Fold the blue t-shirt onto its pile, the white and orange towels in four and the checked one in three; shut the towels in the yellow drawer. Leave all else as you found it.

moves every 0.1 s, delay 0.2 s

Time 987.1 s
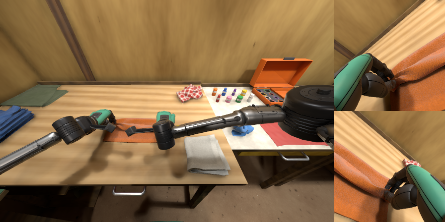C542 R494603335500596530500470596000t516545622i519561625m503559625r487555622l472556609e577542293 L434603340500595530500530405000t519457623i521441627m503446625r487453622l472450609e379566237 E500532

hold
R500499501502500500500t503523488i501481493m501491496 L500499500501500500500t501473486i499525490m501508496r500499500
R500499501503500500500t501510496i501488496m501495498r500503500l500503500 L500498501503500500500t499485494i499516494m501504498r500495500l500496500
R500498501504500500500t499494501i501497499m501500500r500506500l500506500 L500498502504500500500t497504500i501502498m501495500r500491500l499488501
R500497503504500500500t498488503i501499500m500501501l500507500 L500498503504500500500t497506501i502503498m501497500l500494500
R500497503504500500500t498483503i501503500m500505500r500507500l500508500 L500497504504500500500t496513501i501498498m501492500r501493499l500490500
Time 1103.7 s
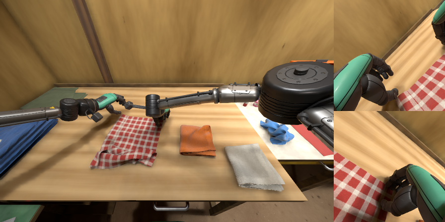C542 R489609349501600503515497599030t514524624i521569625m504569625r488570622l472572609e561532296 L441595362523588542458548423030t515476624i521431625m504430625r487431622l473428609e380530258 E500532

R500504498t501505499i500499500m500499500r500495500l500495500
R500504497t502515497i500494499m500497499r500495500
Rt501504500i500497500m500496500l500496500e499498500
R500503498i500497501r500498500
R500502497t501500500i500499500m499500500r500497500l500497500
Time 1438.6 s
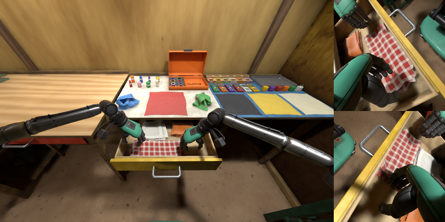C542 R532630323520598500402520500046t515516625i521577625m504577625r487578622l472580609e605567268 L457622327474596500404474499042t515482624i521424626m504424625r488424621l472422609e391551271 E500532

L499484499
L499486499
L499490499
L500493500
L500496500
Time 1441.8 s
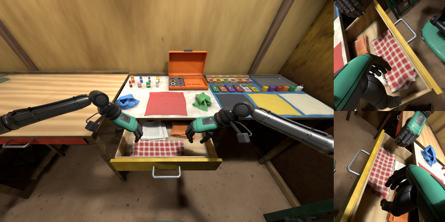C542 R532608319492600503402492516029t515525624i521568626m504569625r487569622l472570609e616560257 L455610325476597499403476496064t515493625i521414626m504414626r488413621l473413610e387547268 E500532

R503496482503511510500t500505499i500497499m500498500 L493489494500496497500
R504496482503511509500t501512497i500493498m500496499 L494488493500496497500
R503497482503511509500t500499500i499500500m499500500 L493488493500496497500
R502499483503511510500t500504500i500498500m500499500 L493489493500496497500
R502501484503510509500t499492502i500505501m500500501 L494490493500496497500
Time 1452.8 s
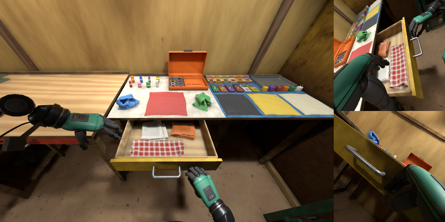C542 R525642296470571563470430565009t515535624i521559626m504559625r487560622l473562609e594589189 L442590308505600502407505463096t515512623i521396625m504393626r487393622l472396602e372538230 E500532

R500502512503502501500
R500502514503503501500r499505502
R500502516502503501500r499506502
R500502517502502502500r499507502
R500502517503502502500m499502500r498508503
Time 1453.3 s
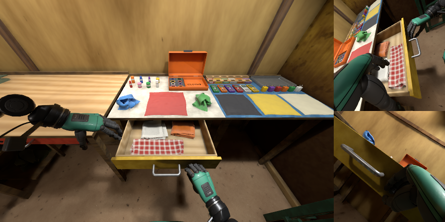C541 R525642301472567569474426562009t515535624i521559626m504558625r488555620l473562609e592593192 L442589308505600502407505463096t515512623i521396625m504393626r487393622l472396602e372538231 E500532

R500501517503503501500r498508503
R500501517502503501500r498509503
R500500518502503501500
R501500519503503501500m500502501r498509502
R501500519503503501500
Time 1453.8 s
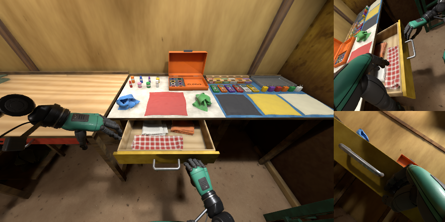C541 R525643307474562574479422559009t515535624i521559626m504558624r488557621l473562609e588597196 L442589308505600502407505463096t515512623i521396625m504393626r487393622l472396602e372538231 E500532

R501499519503503501500m500503502r498510502e496508514
R501499519503503501500e495508514
R501498520503503501500r499511503
R500498520503503501500m499504501
R500497520504503501500r499511504
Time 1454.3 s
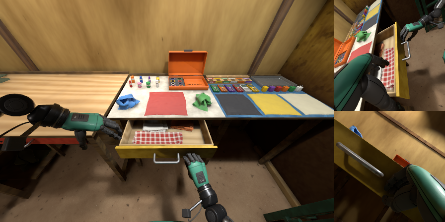C542 R524643315478557579483418555009t515535624i521559626m504558625r487558620l473562609e585601201 L442589308505600502407505463096t515512623i521396625m504393626r487393622l472396602e372538230 E500532

R500497520504503501500
R501497521503503501500r499512504
R501497521503503501500m500505502
R501497520504503501500r499512504
R500497520504503501500m500506502r498512504
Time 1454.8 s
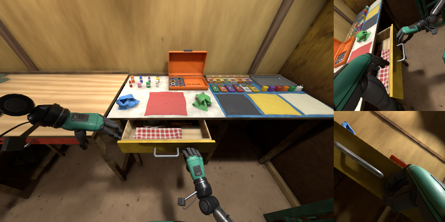C542 R524642323481552583488415551009t515535624i521559626m504558625r488558621l473562609e580605206 L442589308505600502407505463096t515512623i521396625m504393626r487393622l472396602e372538230 E500532

R501497520504503500500r498512504
R501497520504503500500r498512503
R502497520503503501500r499512503
R502497520503502501500
R503498520503502500500m500506503
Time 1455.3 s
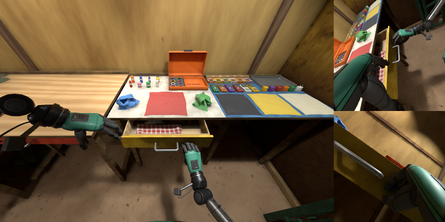C542 R524642332486547587492412546009t515535624i521559626m504559625r487560622l473562609e575607213 L442589308505600502407505463096t515512623i521396625m504393626r487393622l472396602e372538230 E500532

R503498520
R503498520502501500500
R504498519502501500500
R504498519502501500500r498510502
R504499519502502500500m499506502
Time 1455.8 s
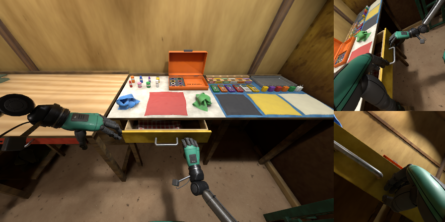C542 R524642340488543590494410543009t515535624i521559626m504559625r488561622l473562609e571609220 L442589308505600502407505463096t515512623i521396625m504393626r487393622l472396602e372538230 E500532

R504499519r498509502
R505499519502501500500r499508502
R505500519502501500500r499507502
R505500519502501500500r499506502
R505500519501502501500r499505502
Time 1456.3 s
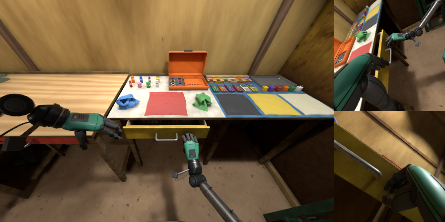C542 R525642347491540591495408540009t515535624i521559626m504559625r487563622l473562609e569609227 L442589308505600502407505463096t515512623i521396625m504393626r487393622l472396602e372538230 E500532

R505500519501502501500r499504502
R505500518501501500500
R504500517501501500500r499503502
R504501516501501500500
R504501516502501500500r500502501
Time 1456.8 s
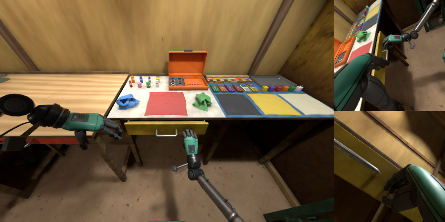C542 R527642355493537593496407537009t515535624i521558626m504560625r487563622l473562609e566609234 L442589308505600502407505463096t515512623i521396625m504393626r487393622l472396602e372538230 E500532

R504501515501501501500i500502499
R504500514500501501500i500502500r500502501
R504500513r500501501
R504501513500501500500
R504501512r500501500
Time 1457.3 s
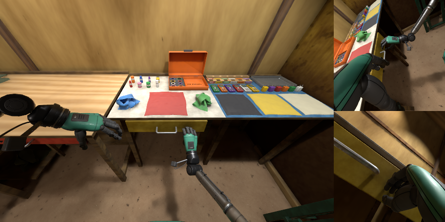C542 R527642360494535594498406535009t515535624i521559625m504559625r487562623l473562609e563608240 L442589308505600502407505463096t515512623i521396625m504393626r487393622l472396602e372538230 E500532

R503500511m499505503r500501500
R503500511
R503500511r500500499
R503501510m500506503
R503501508i501503501m500507503r500499499
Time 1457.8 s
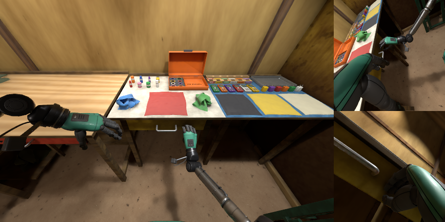C542 R527642364495534594498406534009t515535624i521558625m504559625r487562622l473562609e562607245 L442589308505600502407505463096t515512623i521396625m504393626r487393622l472396602e372538231 E500532

R503501507500501500500
R502501506r500498500
R502500506r500499500
Ri500503501
Ri500504501
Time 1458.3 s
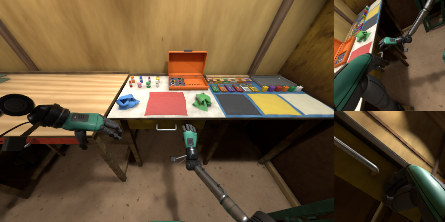C542 R527642366495534594498406534009t515535624i521558625m504559625r487560621l473562609e561607247 L442589308505600502407505463096t515512623i521396625m504393626r487393622l472396602e372538230 E500532

hold
hold
Rm499507503
Ri500504502
Rm499508504
Ri500505502
hold
R502500504m499507503
hold
Ri500505501
hold
Rm500507502
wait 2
Rm500506502
hold
Ri500504500
hold
Rm499505502
hold
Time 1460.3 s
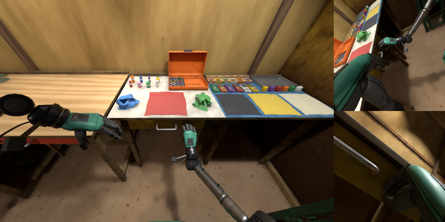C542 R528643366495534594498406534010t515535624i521560625m504560625r487560621l473562609e561607247 L442589308505600502407505463096t515512623i521396625m504393626r487393622l472396602e372538230 E500532

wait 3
Ri500503502
hold
Rm500505502
hold
Ri501503501
Rm500504502
hold
R501500505
R501500506
R501501507i500504501
R501501508
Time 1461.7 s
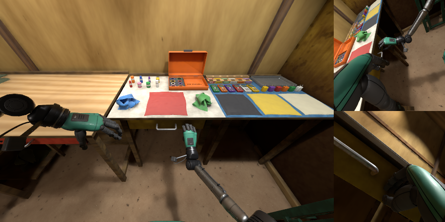C542 R528642366495534594498406534009t515535624i521559626m504560626r487560621l473562609e561607247 L442589308505600502407505463096t515512623i521396625m504393626r487393622l472396602e372538231 E500532

R501501509m500504501
R501501509
R502501508m500503501
R502501508
R501501509
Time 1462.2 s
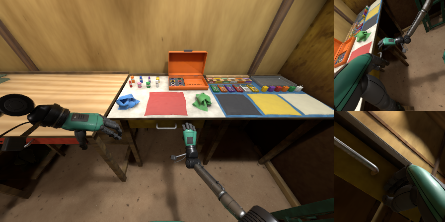C542 R528643368495534594498406534010t515535624i521559626m504560625r487560621l473562609e560606250 L442589308505600502407505463096t515512623i521396625m504393626r487393622l472396602e372538230 E500532

R501501509
R501501508
R502502507i500505501
R502502507m499503502
hold
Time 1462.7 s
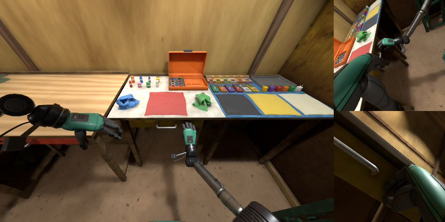C541 R528642370495534594498406534009t515535624i521558625m504559625r487560621l473562609e559605252 L442589308505600502407505463096t515512623i521396625m504393626r487393622l472396602e372538231 E500532

hold
R502502507i500506501
hold
hold
Ri500506502
Rm500505503
Ri500506503
hold
hold
Ri500507502
hold
Rm501505502
Ri501508502
Rm501506502
hold
Rm500506502
hold
Ri500508502m499505502
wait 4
Ri501509502
hold
Rm499506502
hold
R502501506
R502501504
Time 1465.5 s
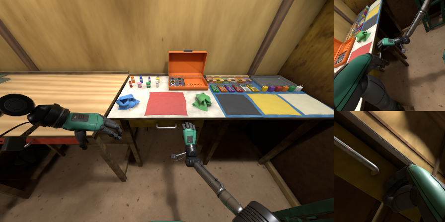C541 R528643370495534594498406533010t515535624i521559625m504559625r487560621l473562609e559605252 L442589308505600502407505463096t515512623i521396625m504393626r487393622l472396602e372538231 E500532

R502500499
R502500493m500504502
R502499486m500502501
R501499481i500498499m500497498e512506481
R501499479i499493498m500495498
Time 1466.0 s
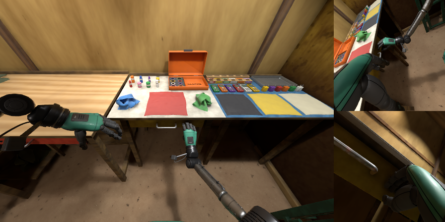C542 R528643367496534594498406534016t515535624i522567627m503564627r487560621l473562609e560606249 L442589308505600502407505463096t515512623i521396625m504393626r487393622l472396602e372538230 E500532

R501499480i499493498
R501499481
R501499481i500498500
R502499481
R502498481t500498500i500501500m500501500r500501500l500501500
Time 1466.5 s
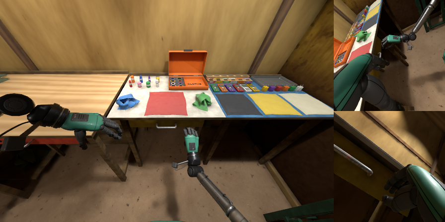C542 R529642356496535594498406535010t515535624i521560625m504560625r487560621l473562609e565608238 L442589308505600502407505463096t515512623i521396625m504393626r487393622l472396602e372538230 E500532

R503497482500499500500t500493500i500506500m500507500r500507500l500507500
R503496484499498500500t500487500i500512500m500512500r500512500l500512500
R504495485497498500500t500483500i500516500m500516500r500511500l499515500
R504495485497498500500t500482500i500518500m500517500r500513500l500516500
R504494486497498500500t500482500i500518500m501516500r500517500l501515500
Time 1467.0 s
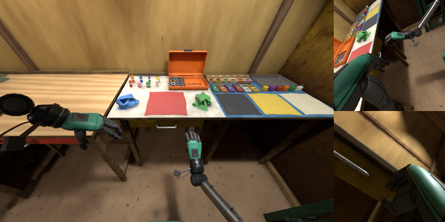C542 R530641347494536593497407536027t515526624i521568626m504568625r487568622l473571609e569609228 L442589308505600502407505463096t515512623i521396625m504393626r487393622l472396602e372538230 E500532

R505494487497498500500t500482500i500518500m501518500r500517501l501514499
R505494487497498500500t500481500i500518500m500519500r500520500l500513497
R505494486497498499500t500484500i500517499m500519500r500518500l500512495
R506493487497499499500t500487498i500512498m500514499r500517499l499512494
R506493487497499500500l500507496
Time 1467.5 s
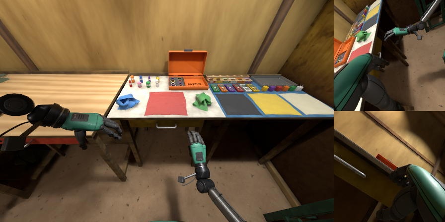C542 R533638339491542590495409542083t515498625i521597626m504596626r487594622l473594607e575608218 L442589308505600502407505463096t515512623i521396625m504393626r487393622l472396602e372538230 E500532

R505493487497498500500m500503500l499506497
R505494487497498500500r500501500l499505497
R505493488497498500500t500499500
R506492489497498500500
R506493489497498500500
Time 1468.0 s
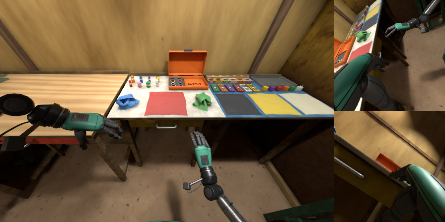C542 R535635332489547587494412547096t515488623i521601626m504607625r487607622l473602603e579605209 L442589308505600502407505463096t515512623i521396625m504393626r487393622l472396602e372538230 E500532

R506493489497498499500
R505492489
R506491490498499500500
R506492491497498500500e510492491
R506492492498498499500
